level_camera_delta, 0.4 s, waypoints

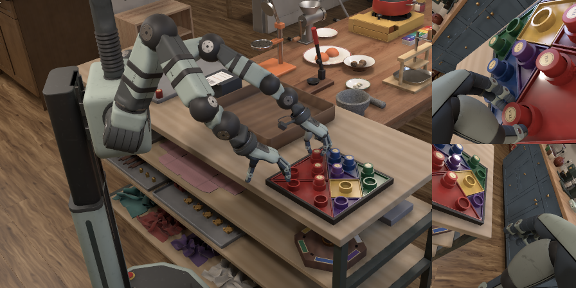R 61 836 1156, 0 100 0, 99 0 11, 81, tips 13 -10 103, 18 89 104, 3 90 105, -11 90 102. L 243 985 1484, 1 100 -3, -94 1 34, 28, tips 12 -18 105, 20 -58 105, 5 -58 105, -8 -36 47. Base. Camera 1039, -5 53 85, 100 9 0

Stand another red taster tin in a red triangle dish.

R500500500500500500500t500500500r500500500 L442451615500474500517t500507500i500489500m500490500r500502509 B500500500
